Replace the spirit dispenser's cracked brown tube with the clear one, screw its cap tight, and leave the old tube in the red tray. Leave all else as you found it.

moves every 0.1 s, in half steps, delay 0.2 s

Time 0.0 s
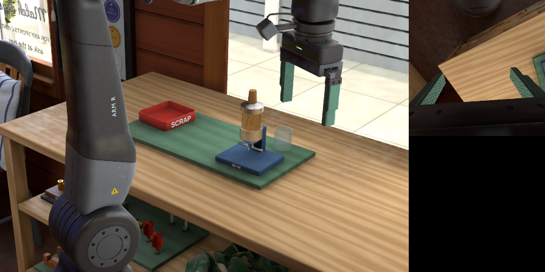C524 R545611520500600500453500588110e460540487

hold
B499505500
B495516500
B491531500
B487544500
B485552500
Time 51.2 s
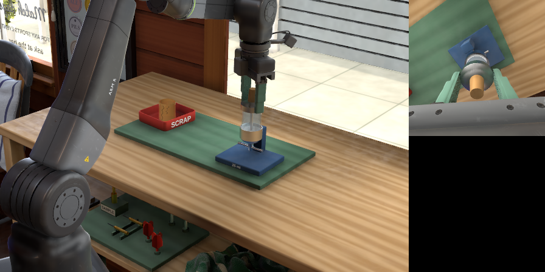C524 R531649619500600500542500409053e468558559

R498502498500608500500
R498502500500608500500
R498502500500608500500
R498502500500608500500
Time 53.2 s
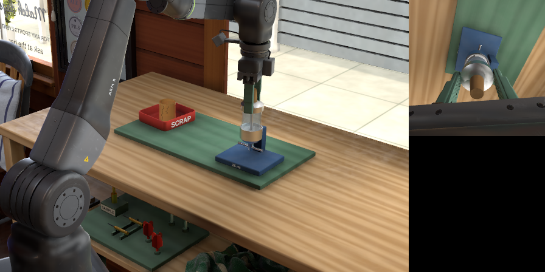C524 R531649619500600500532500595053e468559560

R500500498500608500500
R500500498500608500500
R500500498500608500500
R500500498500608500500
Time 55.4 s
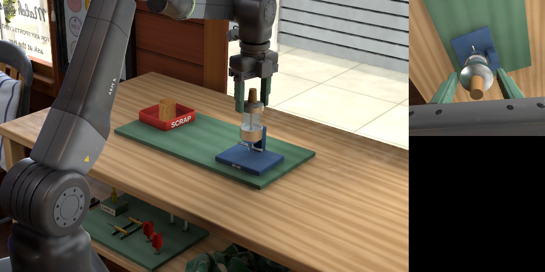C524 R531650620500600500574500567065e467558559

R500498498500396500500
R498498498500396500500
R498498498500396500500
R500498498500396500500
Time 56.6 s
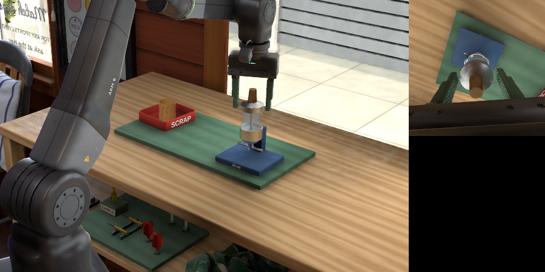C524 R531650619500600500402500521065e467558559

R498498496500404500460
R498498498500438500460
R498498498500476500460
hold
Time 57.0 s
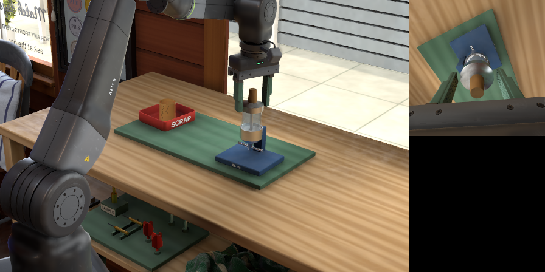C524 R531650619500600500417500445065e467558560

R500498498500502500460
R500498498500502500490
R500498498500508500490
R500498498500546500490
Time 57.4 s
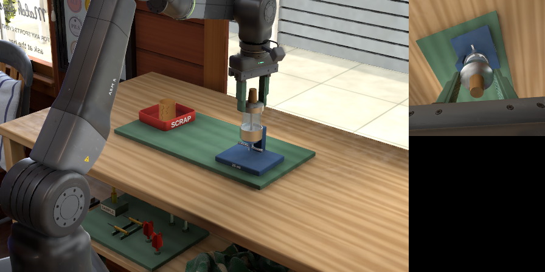C524 R531649619500600499419500441053e467559560

R500498498500590500500
R500500498500610500500
R500500498500614500500
R500500498500614500500
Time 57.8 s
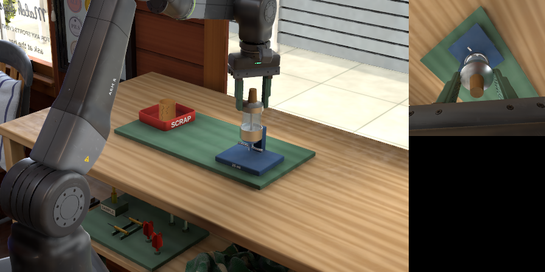C524 R531649619500600499404500470053e468559560

R498500498500614500500
R498500498500614500500
R498500498500606500500
R498500498500568500500
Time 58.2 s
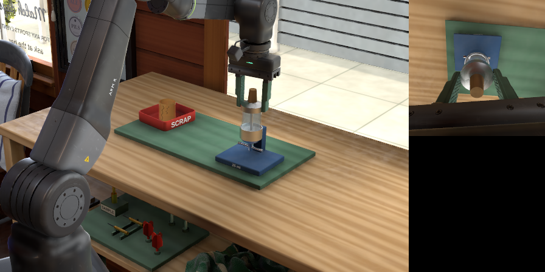C524 R531650619500600500420500560053e468559560

R498500498500526500500
hold
hold
R498500498500546500500
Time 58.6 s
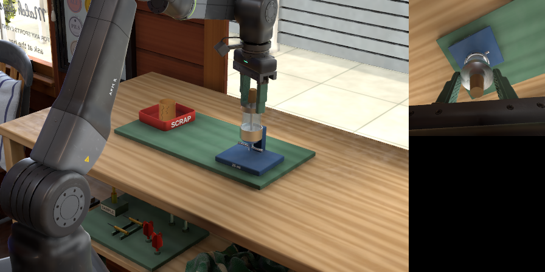C524 R531650619500600500450500587053e468559560

R498500498500594500500
R498500498500614500500
R498500498500614500500
R498500500500614500500
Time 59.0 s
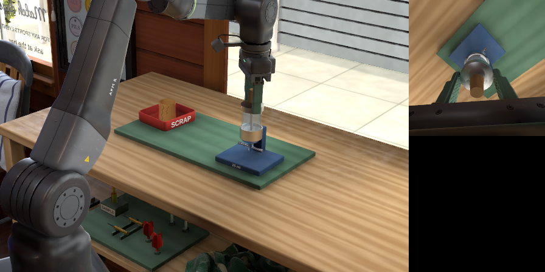C524 R531650619500600500491500600053e468559560

R498500500500614500500
R498500500500614500500
R498500500500614500500
R498500500500614500500
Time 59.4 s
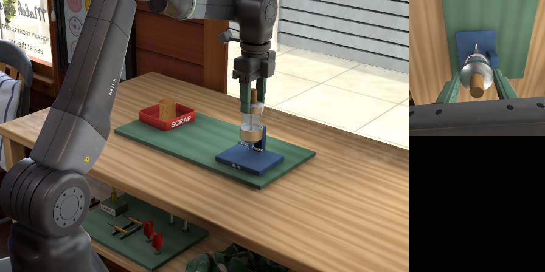C524 R531650619500600500567500574053e468559559

R498500500500616500500
R498500500500616500500
R498500502500606500512
R500500502500568500500
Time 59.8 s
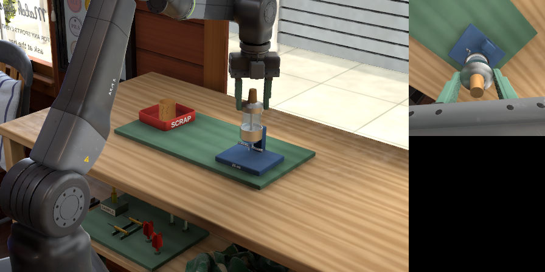C524 R531650619500600500599500510053e467558559

hold
hold
R500498500500492500500
R498496496500454500500
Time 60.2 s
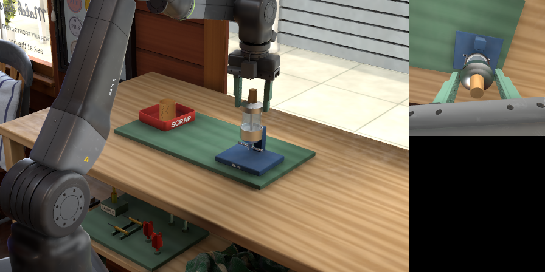C524 R531650619500600500592500460065e468559560

R498496496500412500500
R498498498502390500500
R500500498502386500500
R500498496500386500500
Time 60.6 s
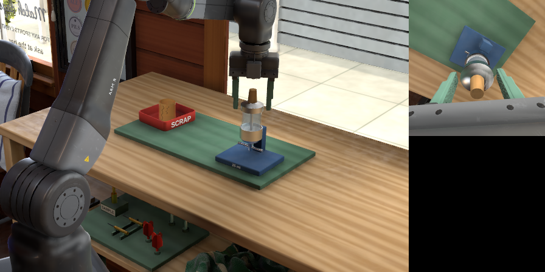C524 R531650619500600500600500502065e468559560

R498498498500386500500
R498498498500386500500
R500498498500386500500
R500498498500386500500
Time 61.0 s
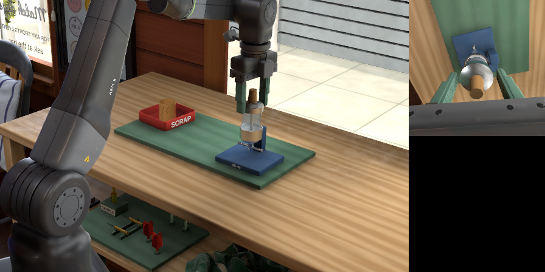C524 R531650620500600500566500575065e468558559

R500498498500386500500
R498498496500386500500
R498498496500386500500
R498498498500386500500
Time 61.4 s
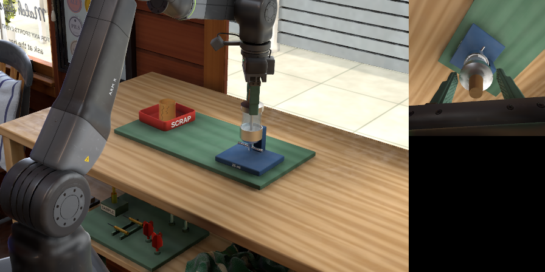C524 R531650619500600500488500599065e468559560

R500498498500386500500
R500500498500386500500
R500500498500386500500
R498498498500386500500
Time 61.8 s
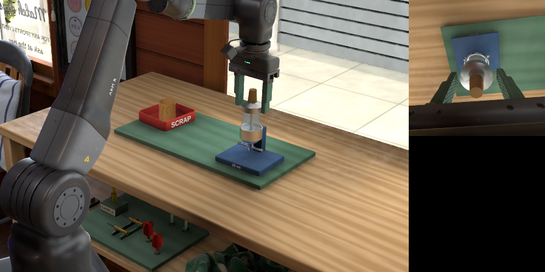C524 R531650619500600500418500558065e468559560

R498498498500386500500
R498498496500386500500
R500498496500386500500
R500498498502386500500
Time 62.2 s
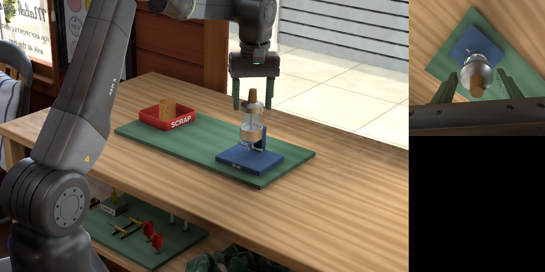C524 R531650619500600499402500478065e468559560

R500498498502386500500
R498498498500386500500
R498498498500394500460
R500498498500432500460
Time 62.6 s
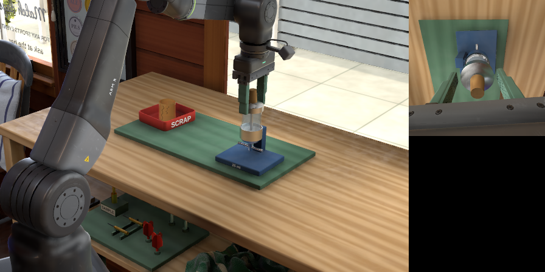C524 R531650619500600500442500418065e468559560

R500498496500474498460
hold
R498498498
R498498500500500500490
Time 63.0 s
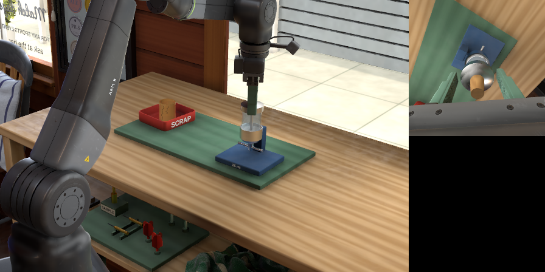C524 R531650619500600500490500401055e467559560

R498498500500500500490
R498498498500500500490
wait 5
R498498500500548500500
R498498500502594500500
R498498500502612500500
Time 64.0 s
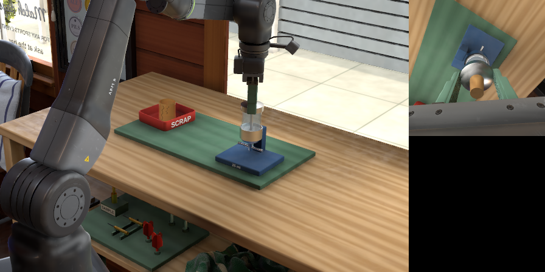C524 R531650619501600500490500401052e467558559

R498500500502614500500
R500500500502616500500
R500500500502616500500
R500500500502616500500
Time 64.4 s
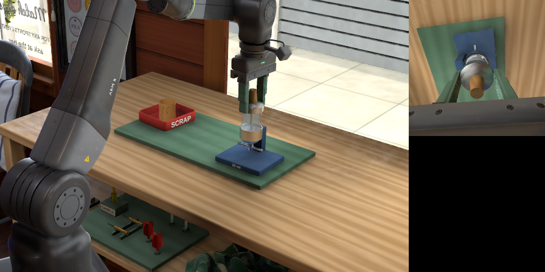C524 R531650619500600499425500433052e467559560

R498500500502616500500
R498500500502614500500
R498500500500614498500
R500500500500616498500
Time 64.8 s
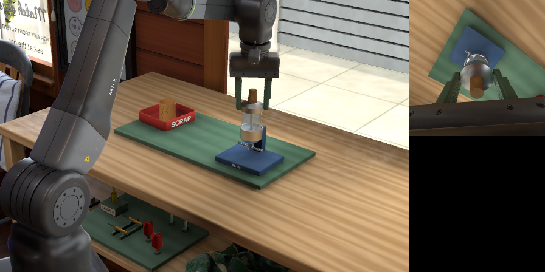C524 R531650619500600499401500511052e468559560

R500500500500616498500
R500500500502616498500
R500500500500616498500
R498500500500616500500
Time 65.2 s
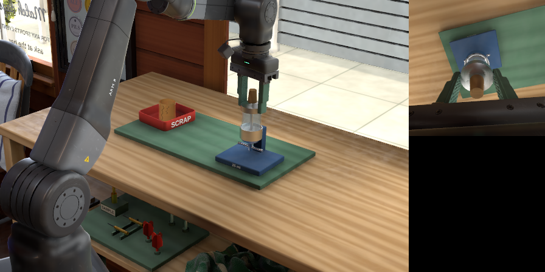C524 R531650619499600500442500581052e468559560

R498500500500614500500
R498500500500614500500
R500500500500616500500
R500500498500616500500
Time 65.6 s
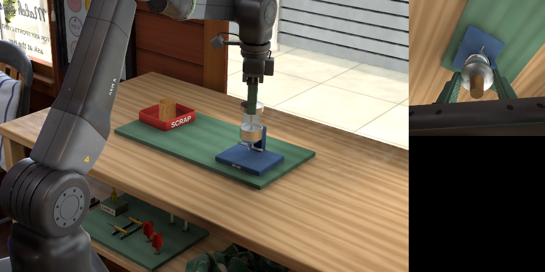C524 R531650619500600500521500598052e468559560

R500500498500616500500
R498500500500616500500
R498502500500614500500
R498502500500614500500
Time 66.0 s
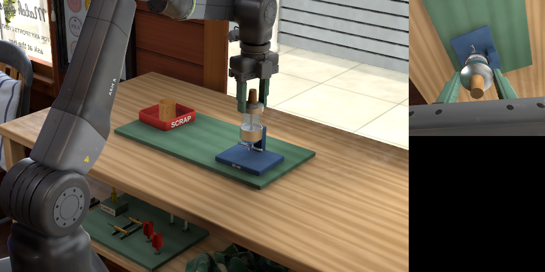C524 R531650619500600500587500549052e468559560

R500502500500606500513
R500500500500568500500
hold
hold
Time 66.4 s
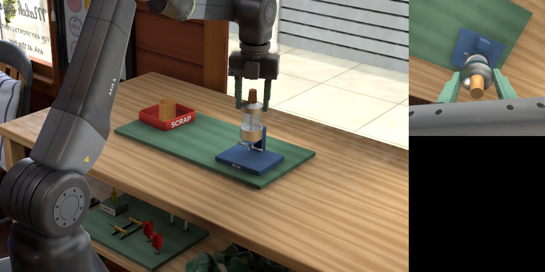C524 R531650619500600500596500470052e468559560

R498498498500492500500
R498496496500454500500
R498498496500412500500
R500498498500392500500
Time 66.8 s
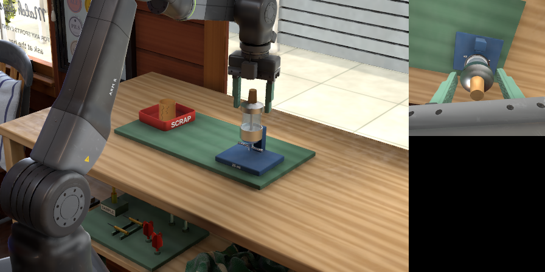C524 R531650620500600500592500462065e468559560

R500498498500388500500
R498498498502388500500
R498500496502388500500
R498498496500388500500
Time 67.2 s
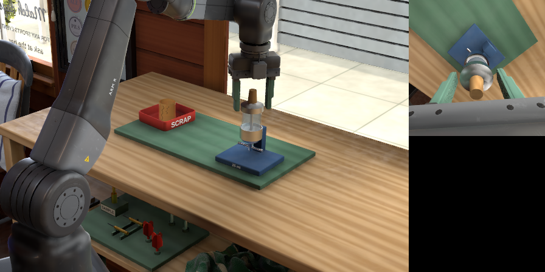C524 R531650620500600500595500532065e468559560

R500498498500388500500
R500498498500388500500
R500498498500388500500
R498498498500388500500
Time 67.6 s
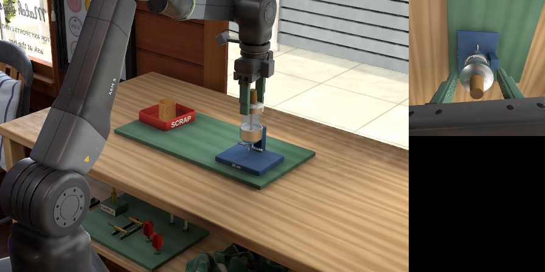C524 R531650619500600500542500591065e468559560

R498498498500388500500
R498498496500388500500
R500498496500388500500
R500500498500388500500
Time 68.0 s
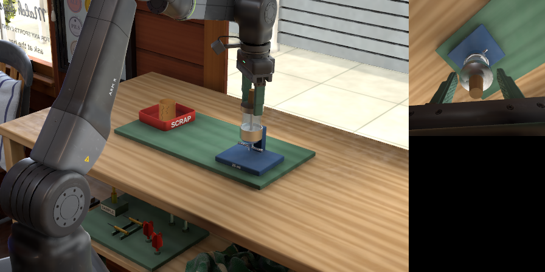C524 R531650619500600500462500592065e468559560

R500500498500388498500
R498498498500388498500
R498496498500388500500
R500498498500388500500
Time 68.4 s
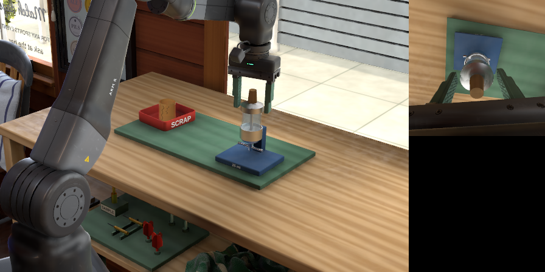C524 R531650619500600500406500535065e468559560

R500500498500388500500
R498498496500388500500
R498498498500396500460
R500498498500434500460
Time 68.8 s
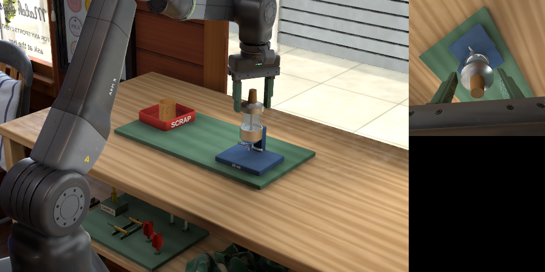C524 R531650619500600500407500464065e468559560

R500498498500474500460
hold
R500498498502502500460
R500498498500502500490
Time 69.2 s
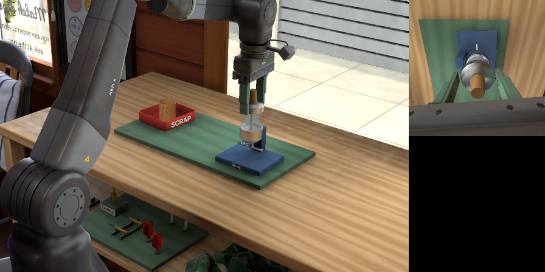C524 R531650619500600499443499418053e468559560

R500498498500508500490
R500498498500546500490
R500498498500588500500
R500500498500610500500
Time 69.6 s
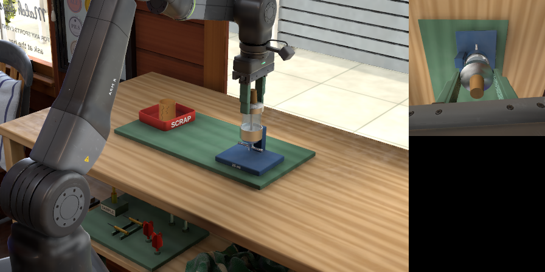C524 R531650619500600500442500419052e468559560

R500500498500612500500
R500500498500612500500
R500500498500612500500
R498500498500612500500
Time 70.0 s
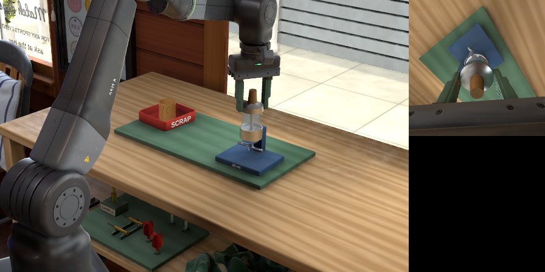C524 R531650619500600500403500477052e468559560

R498500498500612500500
R498500498500612500500
R498500498500612500500
R498500498500612500500
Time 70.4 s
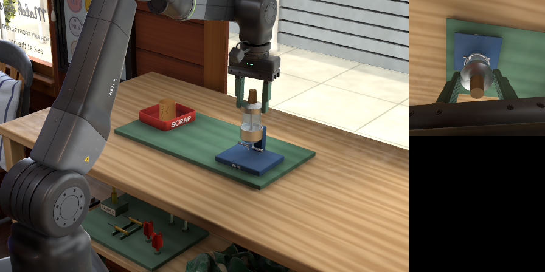C524 R531650619500600500417500555052e468559560

R498502498500612500500
R498502498500614500500
R498502498500614500500
R498502498500612500500
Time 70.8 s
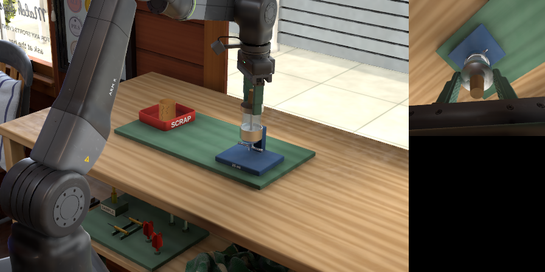C524 R531650619500600500484500599052e468559560

R498502500500612500500
R498502500500612500500
R498502500500610500500
R498504500500596500500
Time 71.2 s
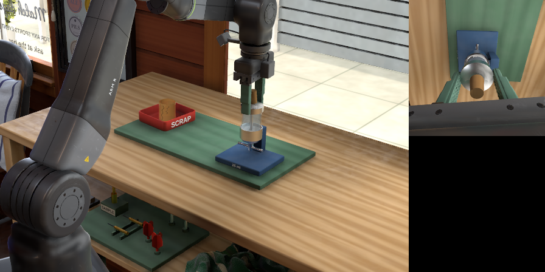C524 R531650619500600500562500579052e468559560

R498504500500582500500
R498506500500576500500
R498508500500576500500
R500508500500578500500
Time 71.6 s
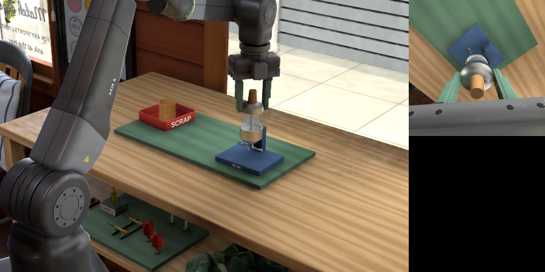C524 R531650619500600500598500520052e468559560

R498508498502574500500
R498506498502548500500
R498504496
hold
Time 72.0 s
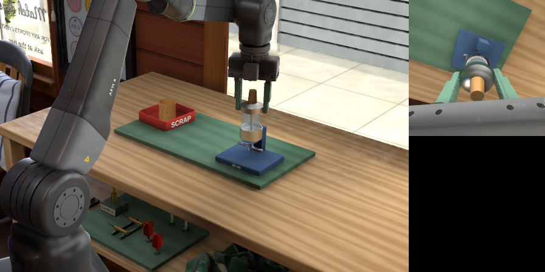C524 R531651620500600500597500474053e468559560

hold
R498502498500504500527
hold
R498500498
R498494496
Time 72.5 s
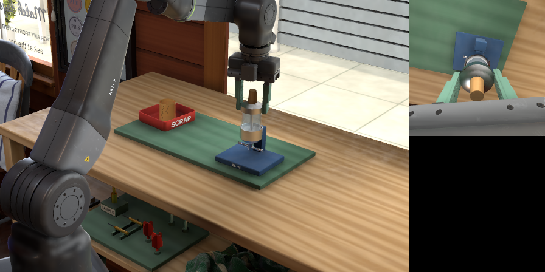C524 R531651619500600501592500462052e468559560

R498476496
R500458496500500500531
R500438498
R500426498
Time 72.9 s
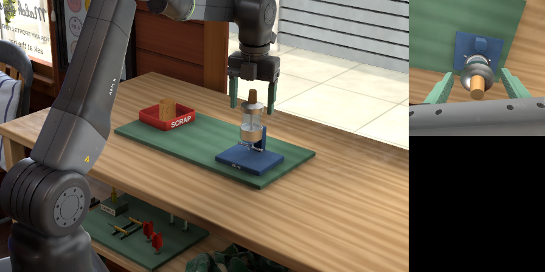C524 R531650619500600500592500460079e467558559

R498420498
R498422498
R500432498
R500448498
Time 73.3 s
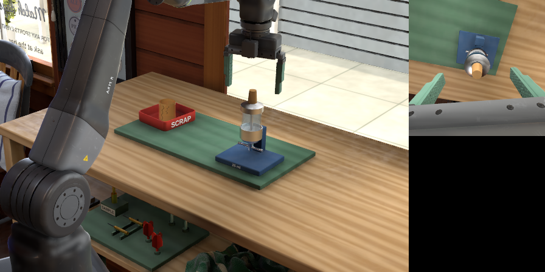C524 R531635619500600500592500460110e465556556

R500472498
R498490496
hold
hold
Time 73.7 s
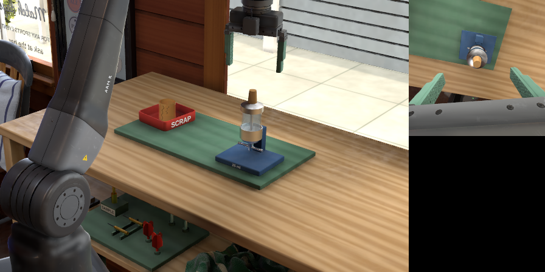C524 R531625619500600500592500460110e464555555

hold
hold
hold
hold
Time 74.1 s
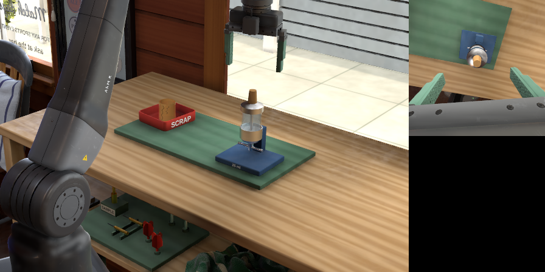C524 R531624619500600500592500460110e464555555

hold
hold
hold
hold
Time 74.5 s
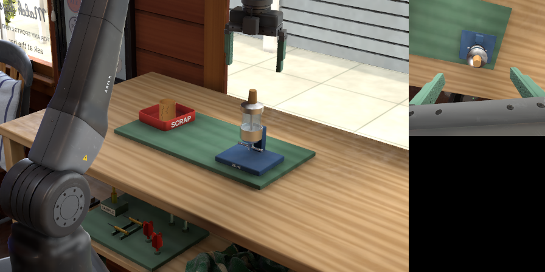C524 R531624619500600500592500460110e464555555

done
